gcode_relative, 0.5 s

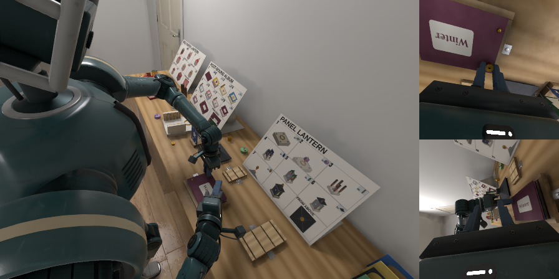R 360 -7 170, 56 81 -19, 3 -25 -97, 36. L 390 163 50, -1 1 -100, -12 99 1, 16. Base. Camera 164 -336 714, 31 69 -66, 93 -35 7

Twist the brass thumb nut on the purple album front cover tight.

T2 G91 G1 X0.9 Y0.8 Z0.0 A-0.1 B0.3 C-0.3 S31.1
